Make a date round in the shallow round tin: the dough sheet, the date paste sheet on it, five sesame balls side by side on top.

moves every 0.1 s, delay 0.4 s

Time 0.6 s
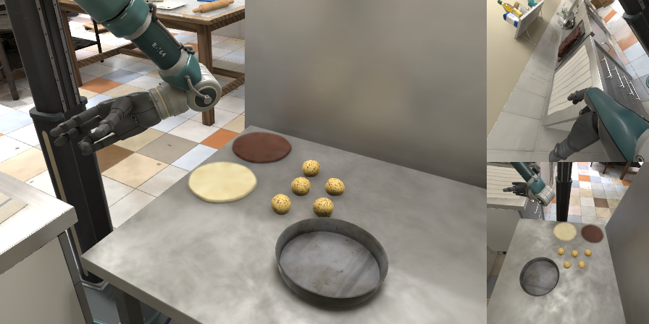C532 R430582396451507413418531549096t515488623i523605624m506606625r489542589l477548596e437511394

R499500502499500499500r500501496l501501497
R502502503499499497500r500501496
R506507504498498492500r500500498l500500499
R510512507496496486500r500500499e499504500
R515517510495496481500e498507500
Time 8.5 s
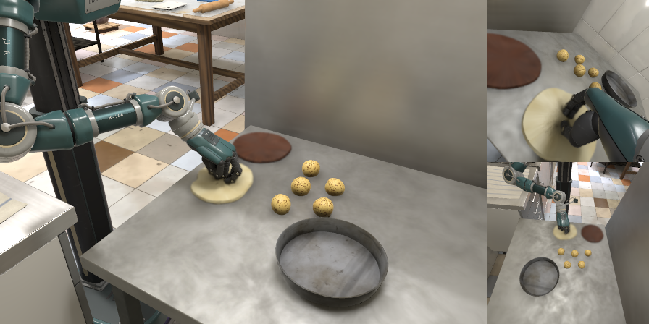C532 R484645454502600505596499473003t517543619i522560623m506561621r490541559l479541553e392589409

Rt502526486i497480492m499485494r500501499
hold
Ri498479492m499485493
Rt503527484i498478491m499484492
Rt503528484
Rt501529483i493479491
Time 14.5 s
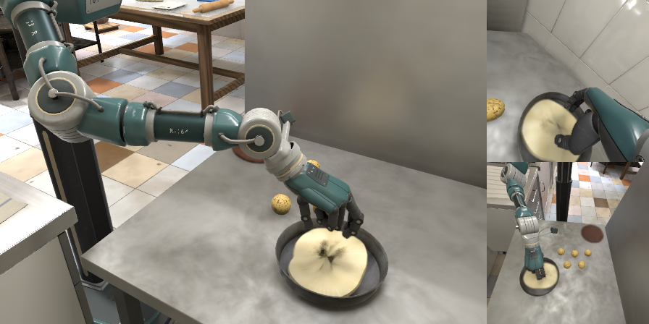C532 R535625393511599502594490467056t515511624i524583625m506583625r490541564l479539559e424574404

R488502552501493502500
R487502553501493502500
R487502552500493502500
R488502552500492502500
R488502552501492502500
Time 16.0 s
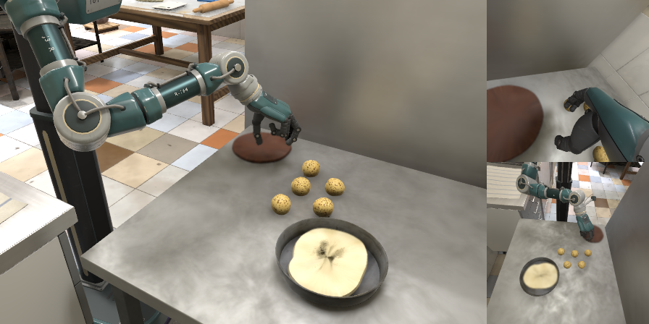C532 R516626472502600505600498504056t515511624i524582625m506583625r490540566l479539560e423589420

R493501526500498500500
R495500518500498501500
R498500509
R499500503
R499500501
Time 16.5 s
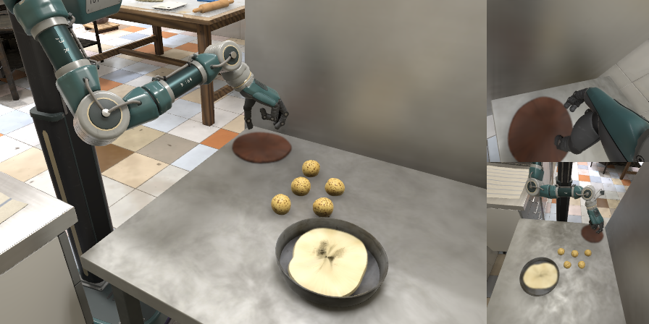C532 R511627495500600505599500512056t515511624i524582625m506583625r490540566l479539560e428593432

hold
R499501501
R499511501
R499522500
R499527500
R499526500
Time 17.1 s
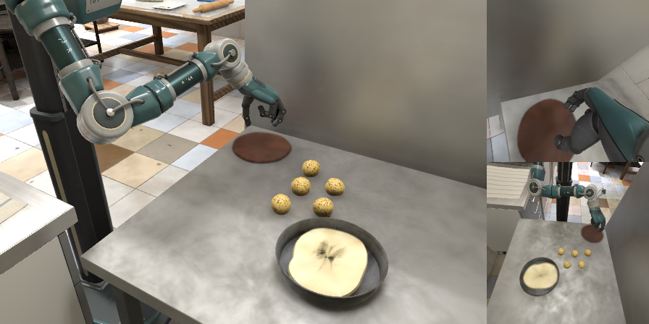C532 R510628497499600505599501513056t515511624i524582625m506583625r490540566l479539560e428593434

R500523501
R500520501
R499516501
R499511501
R499509501
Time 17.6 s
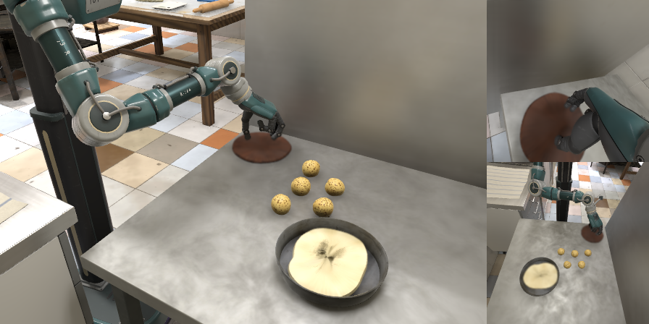C532 R510640497498600505599501513056t515511624i524582625m506583625r490540566l479539560e425596435

hold
R498508500
hold
Rt500503500i500497500m500498501
R498507500t500505500i500495500m500496500
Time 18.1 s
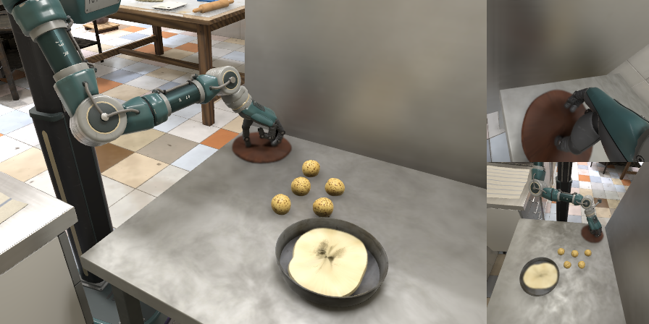C532 R510643497499600506599500513056t515511624i524582625m506582625r490540566l479539560e424596436

Rm500496500
Rt500505500i500495500m500495500
Rt500505500i500495500
Ri500495500m500496501
Rt500505500i500495500m500496501
Ri500495500m500496500
Rt500505500i500495500m500495500
Rt500505500i500495500
Rt500505500i500495500m500496500
Rt500505500i500494500m500496500
Rt500505500i499494500m500496501
Rt500505500i499494500m500496501
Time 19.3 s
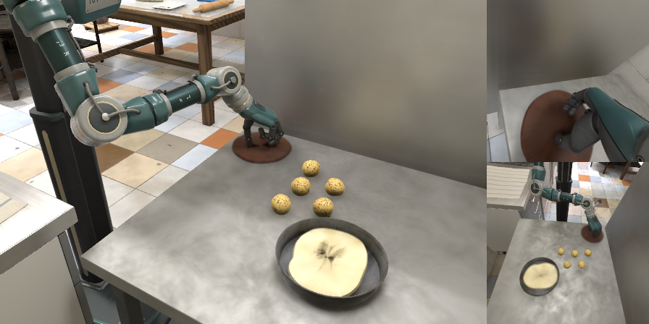C532 R511643497500600506599500513041t515516624i524573626m506571625r490540566l479539560e424596436

Rt500506500i499493499m500495500
Ri500492499m500495500
Rt500506500m500495500
Rt500507500i500498500m500495500
Rm500495500
Rt500503500m500495500
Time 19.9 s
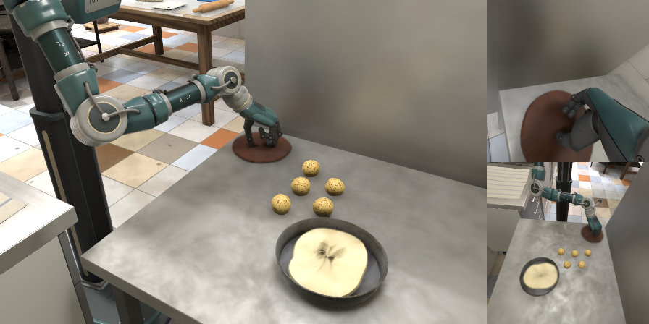C532 R511643497500600506599500513033t515519625i524568626m506566625r490540566l479539560e424596436

Rt501508499i499496499m500497499
Rt502525493i498487496m499490495r500501498l500500498
Rt504539485i497480493m499484492r500500497l501500497
Rt505542480i497478491m499482490r500500497
Rt504534483i498482493m499484492r500500497l501501497
Rr500500497
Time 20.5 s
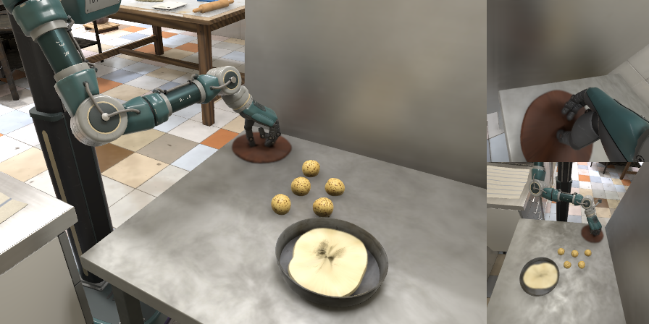C532 R511643497499600506599500513025t515523625i524565625m507561625r490540566l479539559e424596436

Rt503528485i497484494m497485493r500500497l500500498
Rt504529485m502485493r500500497l500500498
Rt504530484i496482493m501484492l500500498
R497506500t504531483i496482492m500483491r500501497l500501498
Rt503532483i494482492m499482491l500501498
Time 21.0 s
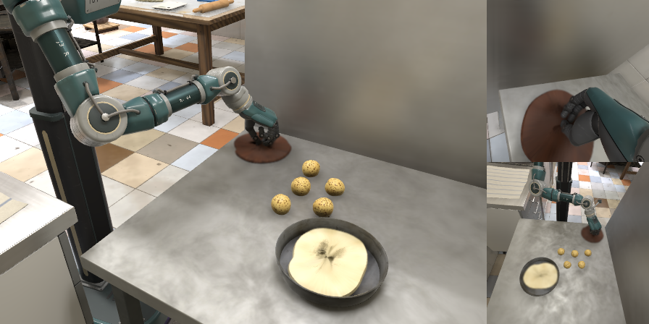C532 R510644497499600506599500513000t516540621i524556623m503553622r491540561l479540555e424596436

Rt502533482m498481490
Ri493482492r499501499l500501499
Rt503534482i496480491m498481490
Rr499502499
Rt505535481i499480490
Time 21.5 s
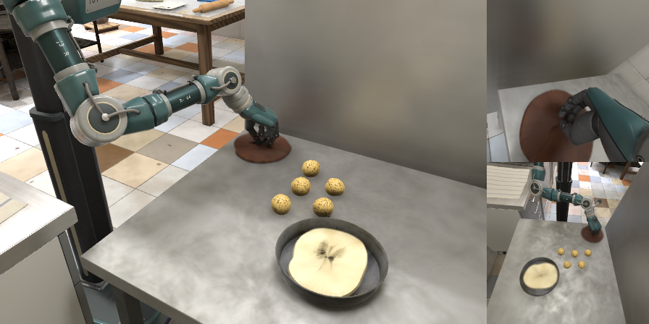C532 R511643497500600506599500513000t518539621i527554624m506553623r491541557l479541552e424596436

Rt504536480i496479490m498480488
hold
hold
R497501500
R497492500
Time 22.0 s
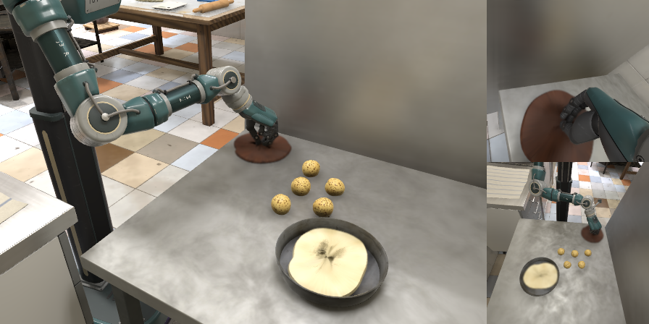C532 R510643497500600506599500513000t517539622i522554625m506552624r490543556l478542551e424596436

R498478500i496478489m497479488e505495494
R499463501t504537479e509492492
R499450501e513489493
R499442500m497479487e517488494
R501439496500501500500e519486493
R503442489500502500500e519484491
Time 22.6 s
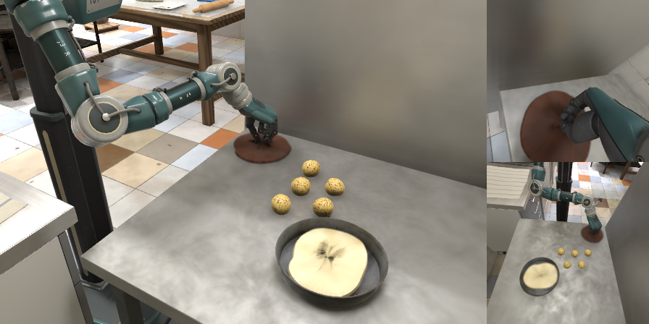C532 R510637497499600505599501513000t517539623i523554625m507552625r490543556l478542551e426595434

R506447475500503499500
R509454461499505499500
R513461446499507499500
R516466434500508499500
R518472423500509498500
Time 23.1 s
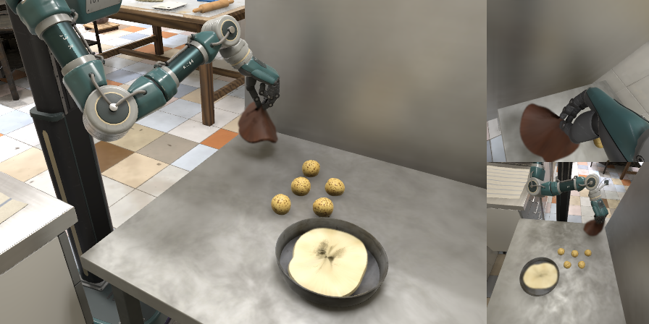C532 R511608493500600506599500511000t517539623i524553625m507552626r490543556l478542551e434587429

R520479418499510498500
R521486415499511498500
R521491415499511497500e487482473
R520495415499511497500e488483477
R520498416500511497500e493484482
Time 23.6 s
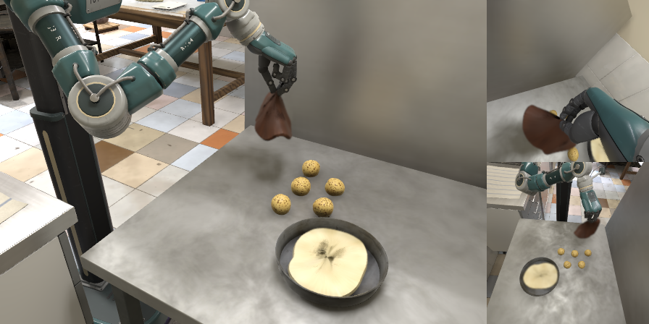C532 R518591463503600505600497499000t517539623i524553625m507552626r490543556l478542551e433580416

R519501422500511497500
R517505429499510497500
R514512442499508498500
R511520455499506498500
R507534471499504499500
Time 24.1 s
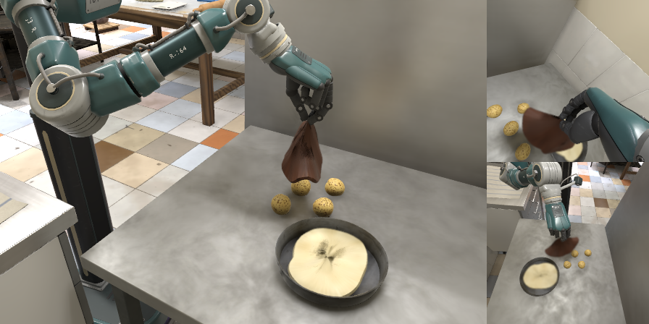C532 R531588413508600504597493477000t517539623i524553625m507552626r490543556l478542551e427569402

R504546484499503499500
R502557495
R501562500
R500559503
R499551504
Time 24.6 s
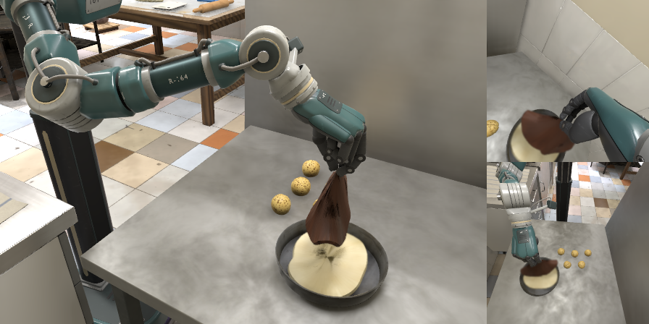C532 R537599386511599502594491466000t517539623i524553625m507552626r490543556l478542551e428569403

R498543504
R498537503
R498528502
R498520502
R498511503
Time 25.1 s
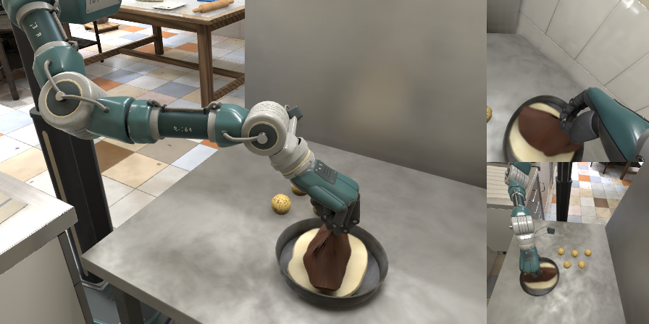C532 R538625385512599502593490465000t517539623i524553625m507552625r490543556l478542551e428576409

hold
hold
hold
Rt503537480i494479490
R500498502t502527488i497487494m498488492r500499502l500499501
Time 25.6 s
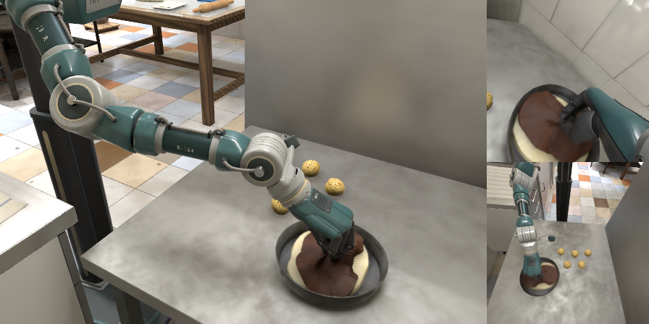C532 R537638385511599502593490465000t517539623i524553625m507552626r490543556l478542551e430578412

R500491502t499504498i499503499m500505498r500499504l500499503
R499483502t497488501i499515500m500516500r500497507l501497506
R497474502t497484501i499515500m500517500r500498507l501498507
R495470503t498483502i499514500m500516501r500499505
R489477505t500493501i499505500m500506500e487497488
R484490507t500499500i500501500m500501500r500500502
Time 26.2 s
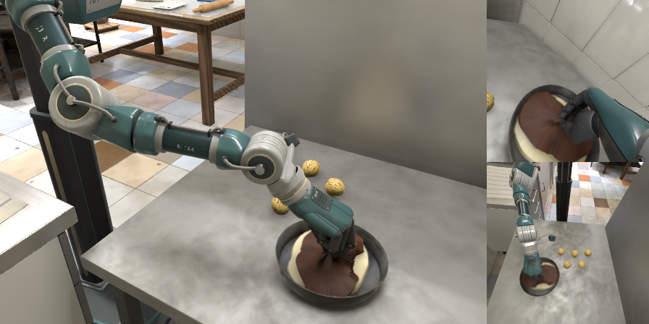C532 R537636386511599502593490465001t517540623i525556625m506555624r490542559l478540553e430578412

R488506505i500498500m500498500
R496517503t500501500m500498500
R500523502i500499500
R500522501
R499517501
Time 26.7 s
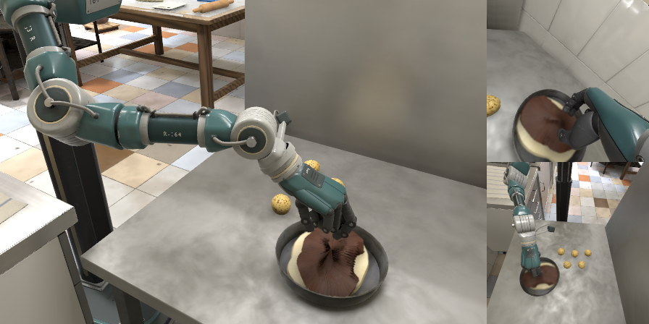C532 R532627387511599501593490465031t515524624i524570625m506571625r490540566l479539559e422578407

R499513502
R499507502
R499502501
R499493501
R499487501
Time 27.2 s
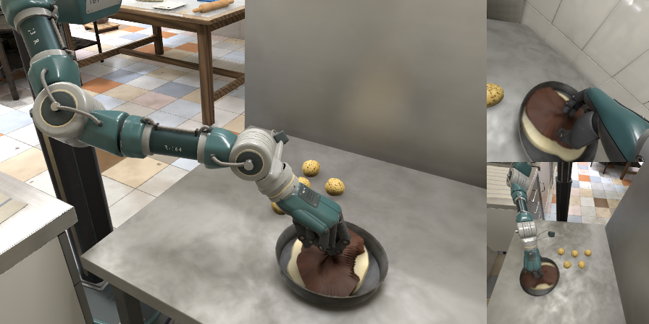C532 R532637387511599502593490465030t515524624i524569625m506570625r490540566l479539559e424580410

R499489501
hold
hold
hold
hold
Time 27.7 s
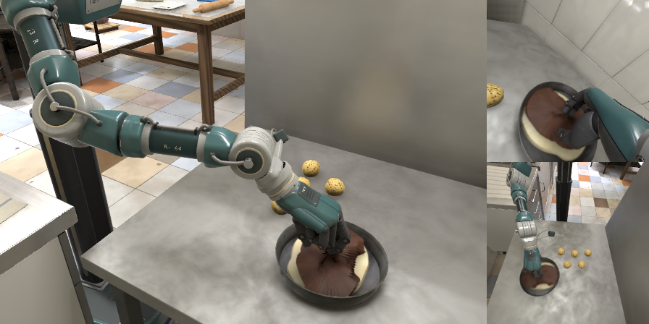C532 R532635387511599502593490465030t515524624i524569625m506570625r490540566l479539559e423580409

hold
hold
R500498502m500499500
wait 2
R499499501
hold
R496493503t500495500i500505500m501506500
R492484506t500489500i500511500m501514500
R487481512502503497500t500487500i500513500m500515500
R482487519507508494500m500509500
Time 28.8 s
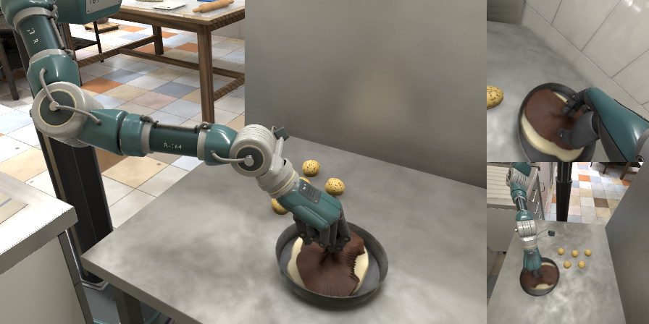C532 R533634387511599502593490465029t515524625i524569625m506569625r490540566l479539559e423580409

R481494523510511491500m499502500
R483500523511513490500
R485503522511513490500
R487504521511513490500
R487503520511512490500
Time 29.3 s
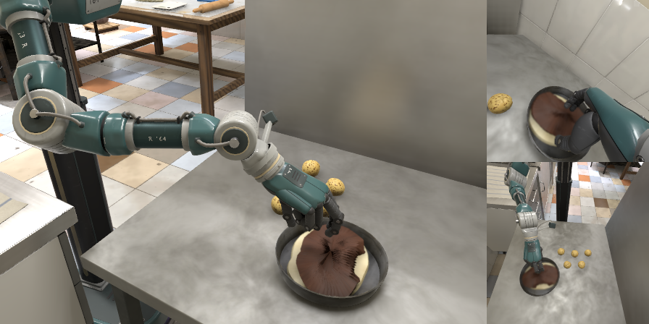C532 R526628394520598508588486455057t515511625i524583625m507584625r490540566l479539559e412584408

R487503520511512490500
R487503519510513490500
R487504520510513490500
R487504520511513490500
R486504520511513490500
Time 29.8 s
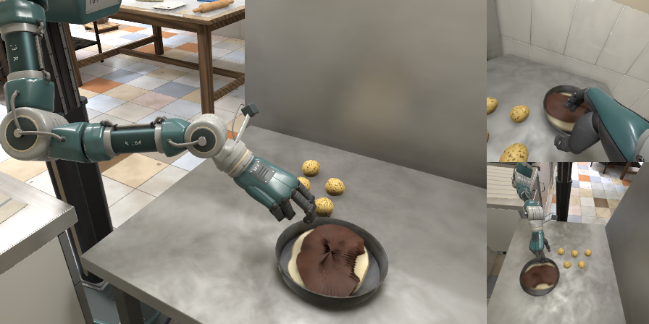C532 R520629405541589520572482433058t515510625i524583625m506583625r490540566l479539559e400596420

R486504521510513490500
R485505523510513490500e482511541
R485505524510512490500e482506533
R486504523508510491500e483504529
R490503517506507494500e489502522
